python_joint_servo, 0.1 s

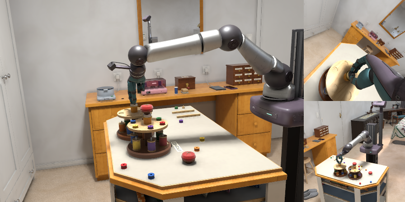R joints -18 59 -36 45 -10 80 91, 707 -73 169, 0 -5 -100, -2 -100 5, 13, tips 14 34 123, 23 61 124, 7 64 124, -10 42 58, -21 41 53. Torso joints 663. Base. Camera 853 1076 432, -19 -96 -23, -98 20 -5
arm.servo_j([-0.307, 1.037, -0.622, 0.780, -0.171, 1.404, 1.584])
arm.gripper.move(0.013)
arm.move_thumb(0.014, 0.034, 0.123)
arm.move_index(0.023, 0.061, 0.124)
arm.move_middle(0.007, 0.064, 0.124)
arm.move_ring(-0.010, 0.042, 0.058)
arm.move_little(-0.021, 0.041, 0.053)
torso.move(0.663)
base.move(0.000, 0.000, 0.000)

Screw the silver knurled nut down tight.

arm.servo_j([-0.307, 1.044, -0.622, 0.774, -0.173, 1.409, 1.581])
arm.gripper.move(0.012)
arm.move_thumb(0.015, 0.034, 0.123)
arm.move_index(0.023, 0.063, 0.124)
arm.move_middle(0.006, 0.063, 0.124)
arm.move_ring(-0.010, 0.042, 0.057)
arm.move_little(-0.021, 0.042, 0.051)
